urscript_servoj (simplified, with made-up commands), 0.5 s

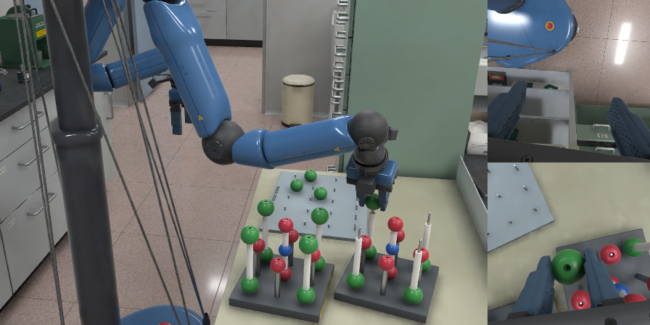R joints 42 17 94 28 -108 102, 485 -446 172, 31 32 -90, 71 -70 0, 36. L joints 0 -39 144 0 -105 -33, 196 216 148, 0 0 -100, 54 84 0, 94. Torso joints 785. Base. Camera -114 -1432 761, 27 87 -41, 96 -29 0
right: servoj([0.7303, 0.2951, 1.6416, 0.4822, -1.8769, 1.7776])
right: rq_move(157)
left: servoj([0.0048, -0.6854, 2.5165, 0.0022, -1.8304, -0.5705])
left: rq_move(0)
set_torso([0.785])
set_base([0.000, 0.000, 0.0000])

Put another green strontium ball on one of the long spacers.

right: servoj([0.7272, 0.2870, 1.6214, 0.4725, -1.8493, 1.7642])
right: rq_move(127)
